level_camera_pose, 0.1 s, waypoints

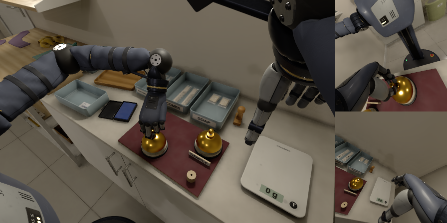R 149 204 185, 0 100 0, 71 0 70, 96, tips 15 -12 123, 21 106 124, 4 106 125, -13 107 122, -28 104 102. L -77 447 348, 0 100 0, 25 1 97, 8, tips 15 -32 124, 24 -54 125, 6 -57 125, -10 -42 58, -21 -41 53. Camera 1409, -4 72 70, 100 5 0
R537551296500600500571500570096t500500500i500500500m500500500r500500500l500500500 L481612337500600500525501597008t500500500i500500500m500500500r500500500l500500500

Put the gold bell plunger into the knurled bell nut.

R537551296500600500572500570096 L481612337500600500525501597000t500493498i499503499m500503499l500499499
